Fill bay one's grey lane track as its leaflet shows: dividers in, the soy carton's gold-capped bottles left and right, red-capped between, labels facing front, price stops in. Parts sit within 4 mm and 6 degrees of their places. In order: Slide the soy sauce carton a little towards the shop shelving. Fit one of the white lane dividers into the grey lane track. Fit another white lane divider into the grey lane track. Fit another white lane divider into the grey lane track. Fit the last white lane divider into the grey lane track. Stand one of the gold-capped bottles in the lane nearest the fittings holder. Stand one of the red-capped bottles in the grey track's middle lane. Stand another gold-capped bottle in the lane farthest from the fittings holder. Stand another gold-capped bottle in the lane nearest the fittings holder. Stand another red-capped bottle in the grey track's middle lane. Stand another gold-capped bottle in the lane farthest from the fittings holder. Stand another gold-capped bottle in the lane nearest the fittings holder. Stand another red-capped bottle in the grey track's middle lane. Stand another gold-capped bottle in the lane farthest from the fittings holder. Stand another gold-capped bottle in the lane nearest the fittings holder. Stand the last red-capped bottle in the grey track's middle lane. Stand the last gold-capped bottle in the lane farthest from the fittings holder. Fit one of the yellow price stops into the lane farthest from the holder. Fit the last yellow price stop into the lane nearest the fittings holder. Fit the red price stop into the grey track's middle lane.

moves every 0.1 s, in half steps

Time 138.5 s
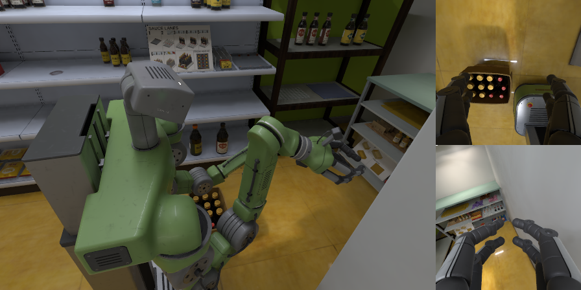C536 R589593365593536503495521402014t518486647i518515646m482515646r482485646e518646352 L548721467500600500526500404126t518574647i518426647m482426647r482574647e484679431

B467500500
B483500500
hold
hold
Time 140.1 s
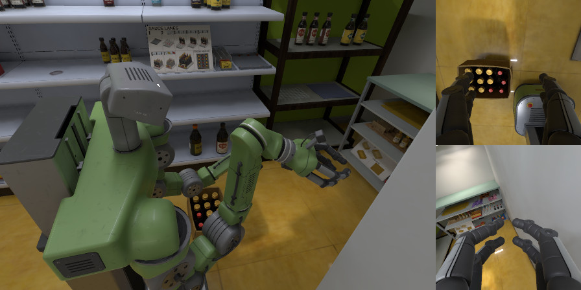C536 R581594363593537503495520402014t518486647i518515646m482515646r482485646e510646350 L540721465500600500526500404101t518552655i518435651m482435651r482565651e475679428

Lt500407476i500555505m500555505r500445505
Li500541501m500541501r500459501
Lt500468480
Lt500488492m500511498r500489498
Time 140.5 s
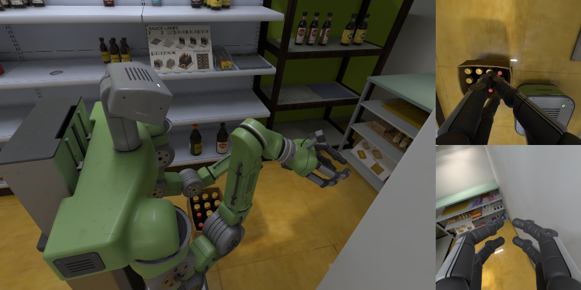C536 R581594363593537503495520402014t518486647i518515646m482515646r482485646e510646350 L540721465500600500526500404000t518476643i518467658m482486656r482514656e475679428

Lt500490491i500552484m500540481r500466485
Lt500499494i500584427m500565423r500435426
Lt500507491i500560377m500535376r500461376
Lt500508488i500528367m500508368r500487366
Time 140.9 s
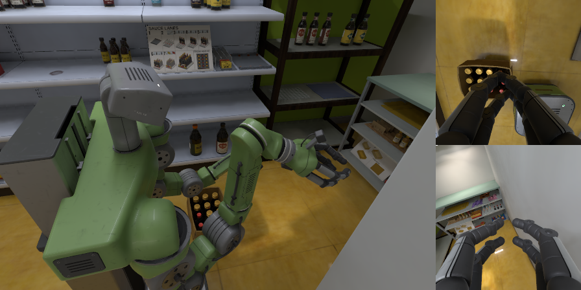C536 R581594363593537503495520402014t518486647i518515646m482515646r482485646e510646350 L540721465500600500526500403000t518493648i518487654m482498652r482506653e475679428

Lt500502487i500518369r500490366
Lt500496492i500509372m500505370
Lt500490492i500502375r500490367
Lt500487491i500499376m500503372r500491368
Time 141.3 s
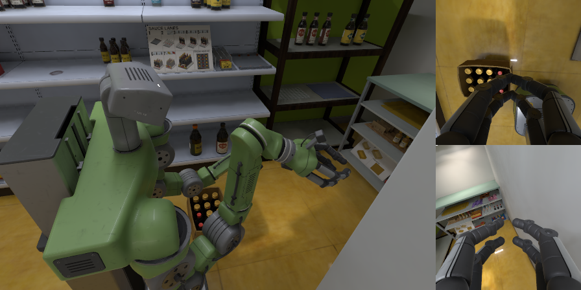C536 R581594363593537503495520402014t518486647i518515646m482515646r482485646e510646350 L540721465500600500526500403000t518510641i518504647m482502646r482509651e475679428

Lt500490494i500498377m500500374r500490369
R498506499e502506501 L498504499i500496378m500498377r500490370e502506501
R498516499e502518501 L498516499t500489496i500494379m500497378e502518501
R499528497e500528500 L498528499t500489496m500497380r500491374e502528501
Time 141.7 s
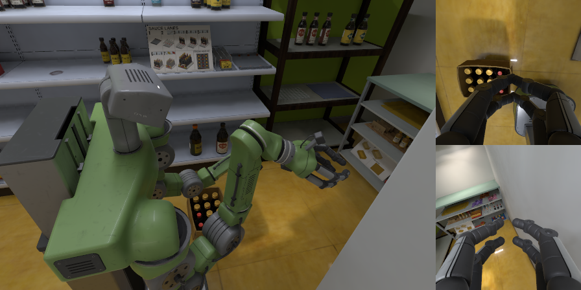C536 R581596363593537503495520402014t518486647i518515646m482515646r482485646e510648350 L540723465500600500526500403000t518512638i518507645m482502638r482509643e475681428

R499536497e501538498 L500536500t500489496m500497382r500493377e502536501
R499546497e500546500 L501544498t500489496r500494382e500544500
R498554499e498554499 L499554497m500500391e500552500
R498552499e498552499 L498552499m500502398e500550500
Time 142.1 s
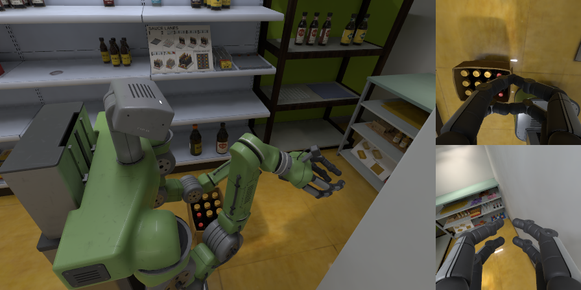C536 R581606363593537503495521402014t518486647i518515646m482515646r482485646e510657349 L540733465500600500526500404000t518514638i518508644m482500596r482506608e475690428

R498544499e500546500 L498544499t500488496r500492412e500546500
R497540496e502542501 L500540500t500487496m500486458r500500417e502542501
R497540496e502542501 L500540500t500484496m500483472r500502415e502542501
R499542497e502544501 L498542499t500486496m500486472r500505415e502544501
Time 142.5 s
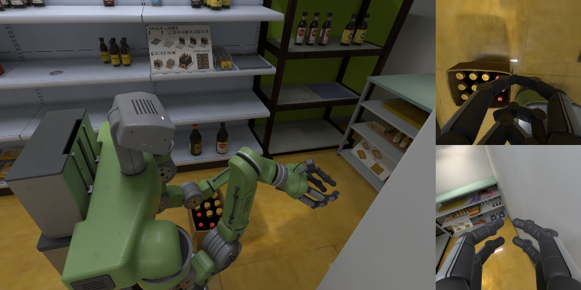C536 R581614363593537503495520402014t518486647i518515646m482515646r482485646e510667349 L540741465500600500526500404000t518519638i518511642m482511548r482489603e475700428

R498544499e502544501 L498542499t500485497m500486473r500511417e500546500
R498546499e500548500 L499546497t500483496m500484474r500513418e500546500
R498544499e500546500 L501544498m500487473r500514418e502546501
R499542497e500544500 L500542500i500488382m500486473e502544501
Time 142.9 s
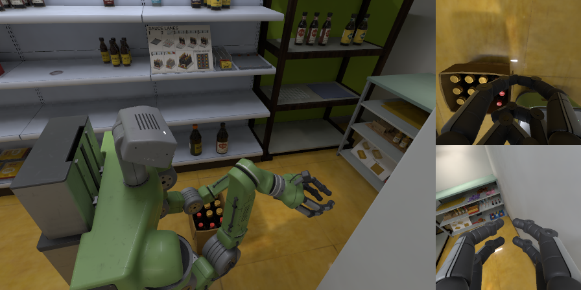C536 R581624363593537503495520402014t518486647i518515646m482515646r482485646e510677349 L540751464500600500526500404000t518519638i518511642m482511548r482487602e475710428

R499540497e502542501 L500538500m500484475e502542501
R498542499e500542500 L498540499m500487473r500515417e500542500
R498542499e500542500 L498540499m500486474r500516417e500542500
R498540499e502540501 L498540499t500484497e500542500
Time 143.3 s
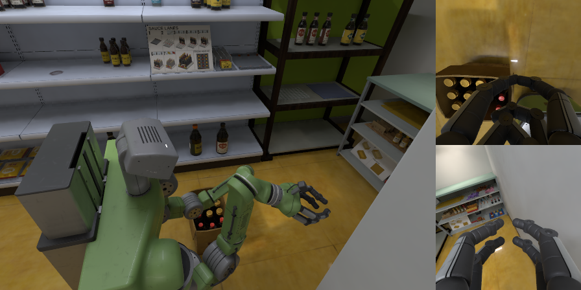C536 R581634363593537503495520402014t518486647i518515646m482515646r482485646e510686349 L540761465500600500526500403000t518519638i518511642m482511548r482487602e475719428

R499538497e502540501 L500538500m500484475e502542501
R499538497e502540501 L500538500t500482497m500486474e502542501
R498534499e502534501 L500532500t500482496m500484475r500512417e502538501
R498524499e503526504 L498522499t500485497m500487474e502530501
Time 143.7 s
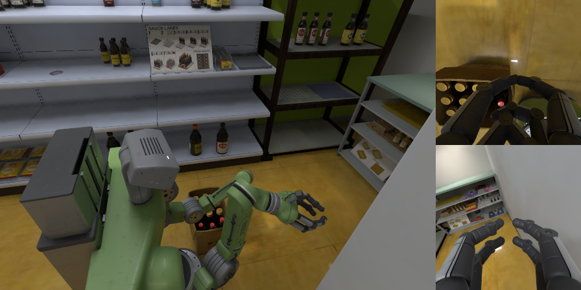C536 R581642363593537503495520402014t518486647i518515646m482515646r482485646e510694350 L540769465500600500526500403000t518518638i518511642m482510548r482487602e475727428

Re503514504 L499512497t500485498m500484475r500513418e502516501
Li500489381m500487474r500514417
Lm500484476
R498502499 Lm500487474r500514418
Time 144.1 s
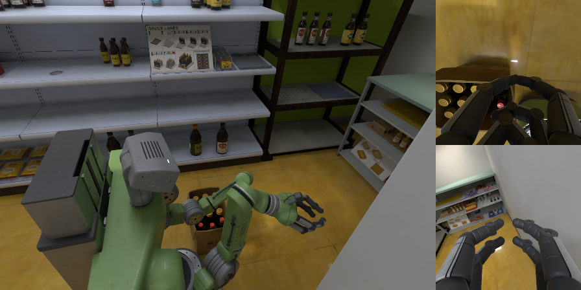C536 R581644363593537503495520402014t518486647i518515646m482515646r482485646e510696350 L540771464500600500526500403000t518519638i518511642m482511548r482487602e475729428

Lt500481495m500484476
Lm500487475r500515418
L497504496502500501500t500484497m500484476r500516416
L495510488505502503500m500487475
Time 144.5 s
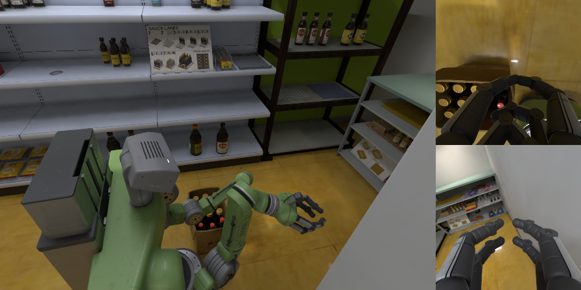C536 R581644363593537503495520402014t518486647i518515646m482515646r482485646e510696350 L540771464500600500526501404000t518519638i518511642m482510548r482487602e475730428

L488524474511504505500m500484476
L480540459517506506500m500485476
L474556445522506509500
L470568434526508511500t500484498r500512416
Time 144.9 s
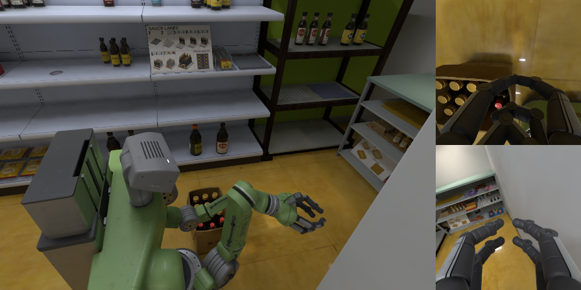C536 R581644363593537503495520402014t518486647i518515646m482515646r482485646e510696350 L536780457495599512522513403000t518519638i518511642m482510548r482487602e469736422

L468576429530510512500
L467578428531510513500
L467580435530510512500t500484497
L468580448528510511500t500482496
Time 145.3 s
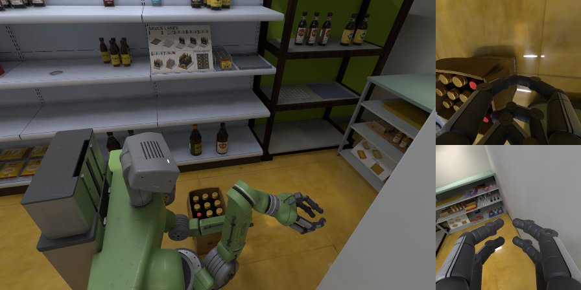C536 R581644363593537503495520402014t518486647i518515646m482515646r482485646e510696350 L529796443487593534513536408000t518519638i518511642m482510548r482486602e460743415

L470580465526508511500t500482497e483526489
L472578480524508510500t500485498e492526494
L476576490522508509500
L478574500521506508500t500485498
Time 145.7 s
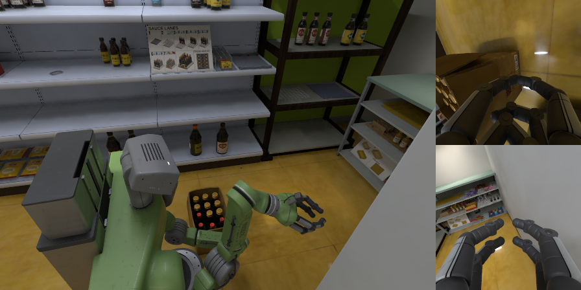C536 R581644363593537503495520402014t518486647i518515646m482515646r482485646e511696350 L523811438483585550505552415000t518519638i518511642m482510548r482486602e458748413

L478576505521506508500t500483497
L477576506519508507500t500482496
L477574506518508509500t500481496
L479570507518506509500t500481495i500488381
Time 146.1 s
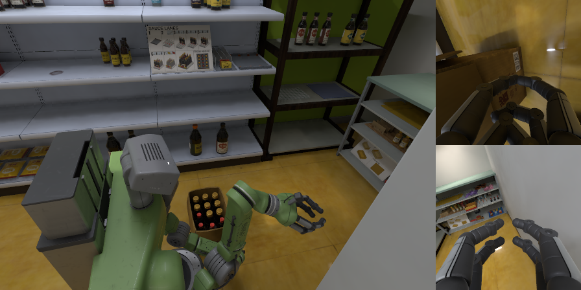C536 R581644363593537503495520402014t518486647i518515646m482515646r482485646e510696350 L518829440480573565496566425000t518520638i518512642m482510548r482486602e462751411

L484558505515506505500
L489540504510504503500t500485498
L495520502504502500500t500484497
hold
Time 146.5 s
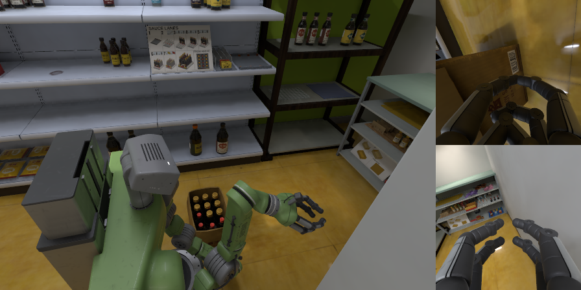C536 R581644363593537503495520402014t518486647i518515646m482515646r482485646e510696350 L515838441479566572492572431000t518519638i518511642m482510548r482486602e467752410

hold
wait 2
Lt500482498
Lt500482497
Lt500483498
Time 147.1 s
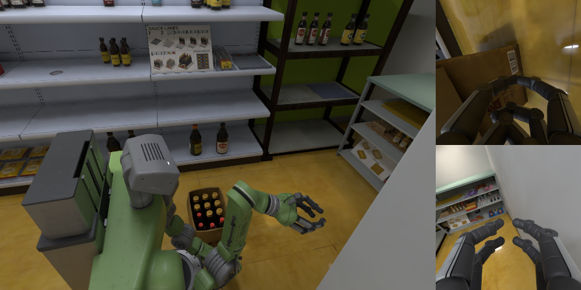C536 R581644363593537503495520402014t518486647i518515646m482515646r482485646e510696350 L515838441480567572492572431000t518519638i518511642m482510548r482486602e466752410

Lt500483498
L500500500
Lt500482497
Lt500483496
Lt500481495
L499498506t500481495
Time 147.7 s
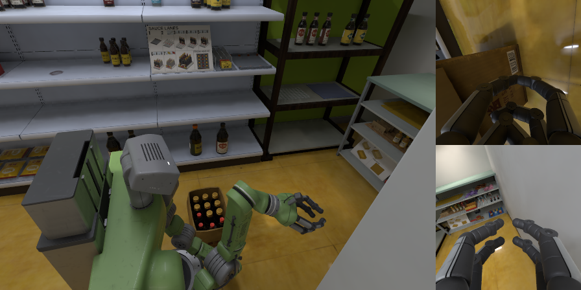C536 R581644363593537503495520402014t518486647i518515646m482515646r482485646e510696350 L515838441480567572492572431000t518519639i518511642m482510548r482486602e466752410

L497498516t500485497
L492498525t500483497
L489500530t500482497
L489500530t500481497
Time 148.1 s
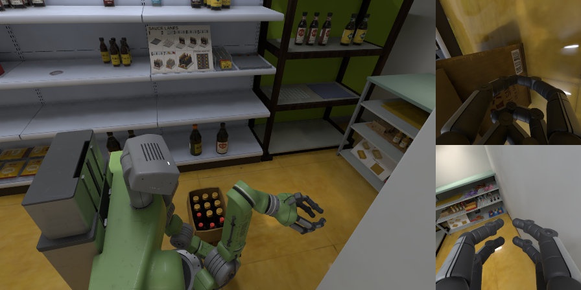C536 R581644363593537503495520402014t518486647i518515646m482515646r482485646e510696350 L514838446479567571492572431000t518519639i518511642m482510548r482486602e464753411

L493498528
L494498521
L495498515
L496500512
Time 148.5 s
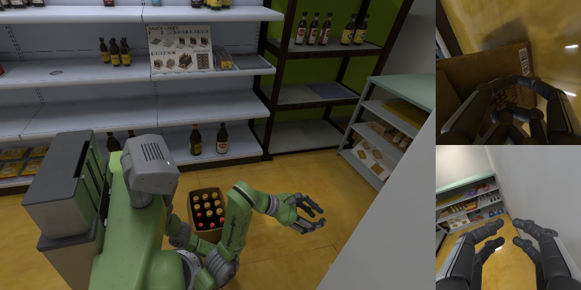C536 R581644363593537503495520402014t518486647i518515646m482515646r482485646e510696350 L513838451479567571492572431000t518519639i518511642m482510548r482486602e462753412

L497500510t500482497
L497498510t500485498
L496498512t500485497
L495500511t500482496
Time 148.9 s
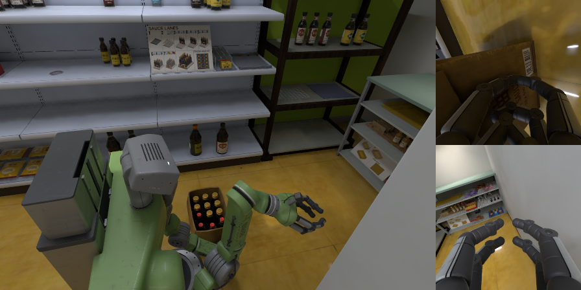C536 R581644363593537503495520402014t518486647i518515646m482515646r482485646e510696350 L512838453480567571492572431000t518520639i518512641m482510548r482486602e461753413

L495500511t500483496i500482380
L494500513t500479494i500472382
L493502514i500468380
L492502516t500479496
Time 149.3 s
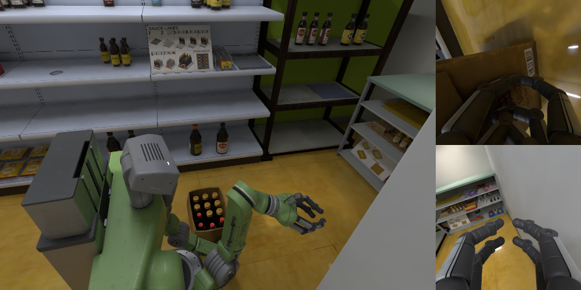C536 R581644363593537503495521402014t518486647i518515646m482515646r482485646e511696350 L513838454481567572492572431000t518523639i518515640m482510548r482486602e461753413

L492502516
L492504516t500479496
hold
L493504510499498502500t500474493i500460388
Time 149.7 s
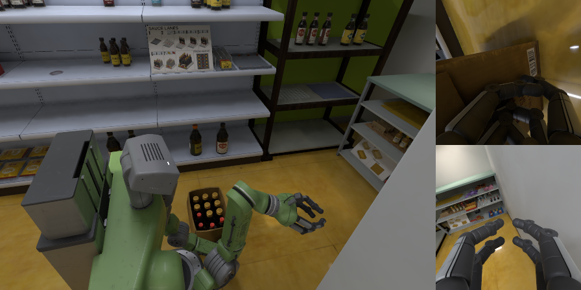C536 R581644363593537503495521402014t518486647i518515646m482515646r482485646e511696350 L512838455480567572492572431000t518524641i518536595m482510548r482486602e461753413

Lt500481496i500458426r500514417
Lt500481495i500463429
Lt500482497i500465430
Lt500481495
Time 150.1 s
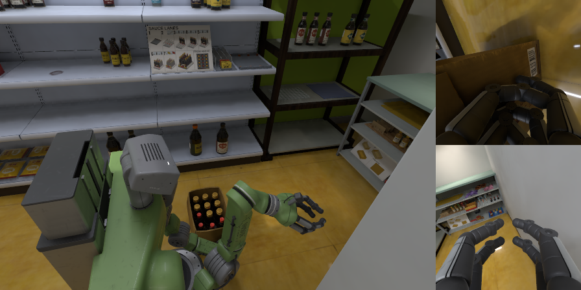C536 R581644363593537503495521402014t518486647i518515646m482515646r482485646e511696350 L512838455479566572492572431000t518519640i518533591m482510548r482486602e461753413

Lt500480495r500515418
Lt500474491r500515416
Lt500470489i500467433r500516416
L492502512t500473490i500468434
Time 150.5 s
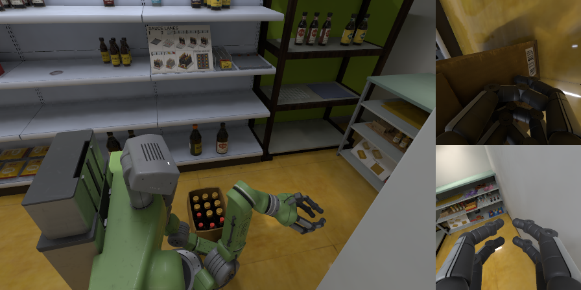C536 R581644363593537503495520402014t518486647i518515646m482515646r482485646e510696350 L512838455480568571492571430000t519516640i518529589m482510548r482486602e461753413

L492500516t500475491i500469435
L492498521t500474491i500473438
L491498522t500474490i500478448r500517416
L492498525t500475490i500485475r500512416
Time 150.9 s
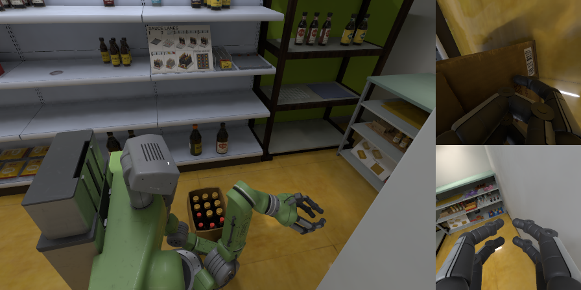C536 R581644363593537503495521402014t518486647i518515646m482515646r482485646e510696350 L512838455481569570492570429000t519515641i518515552m482510548r482486602e459753413

L491498527t499474488
L490498529t499476490
Lt499474488
Lt499478490
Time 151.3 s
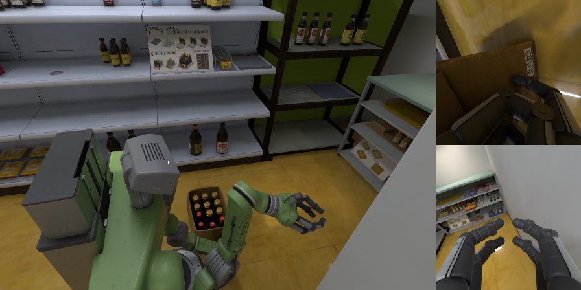C536 R581644363593537503495520402014t518486647i518515646m482515646r482485646e511696350 L512838456481569570492570429000t518515641i518515552m482510548r482486602e459753413

L489498522t499476488
Lt500477489
Lt500478490
Lt500476489
hold
L490498520
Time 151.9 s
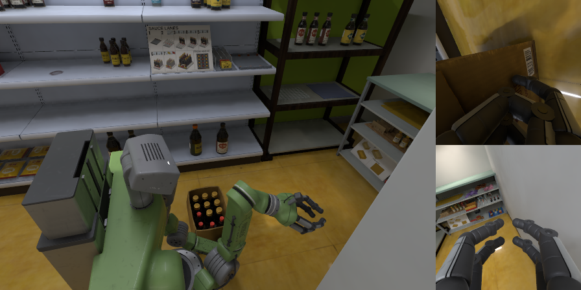C536 R581644363593537503495520402014t518486647i518515646m482515646r482485646e510696350 L512838456481569570492570429000t519515641i518515552m482510548r482486602e459753414

L488498523t499476488
L488498525t499475487
L486498529t499478490
L486498533t499474488i500485476r500514417
L484498537t499474487
